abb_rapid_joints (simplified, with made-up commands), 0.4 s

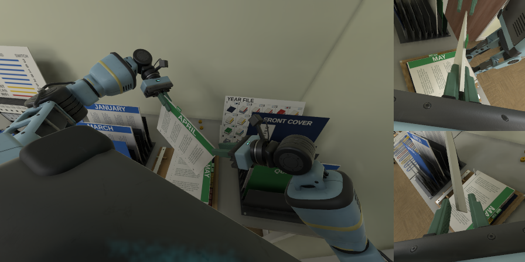R joints 53 10 -49 112 61 -70 -2, 385 120 312, 8 84 -54, 96 -20 -17, 30. L joints 82 62 -63 74 133 -103 -79, 441 357 359, -27 -76 -59, -96 21 17, 5. Torso joints 503. Base. Head 30 45. Camera 103 41 681, 61 35 -71, 50 -87 0
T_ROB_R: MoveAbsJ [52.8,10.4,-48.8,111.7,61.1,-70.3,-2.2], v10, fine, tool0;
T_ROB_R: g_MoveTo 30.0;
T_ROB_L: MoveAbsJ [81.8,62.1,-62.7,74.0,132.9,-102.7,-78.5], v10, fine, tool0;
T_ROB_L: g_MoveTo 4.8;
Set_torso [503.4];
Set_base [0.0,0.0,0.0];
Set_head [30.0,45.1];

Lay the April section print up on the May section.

T_ROB_R: MoveAbsJ [52.0,5.1,-52.6,104.6,56.9,-66.1,-4.0], v150, fine, tool0;
T_ROB_L: MoveAbsJ [81.9,61.9,-62.8,73.7,133.1,-103.1,-78.3], v10, fine, tool0;
T_ROB_L: g_MoveTo 0.0;
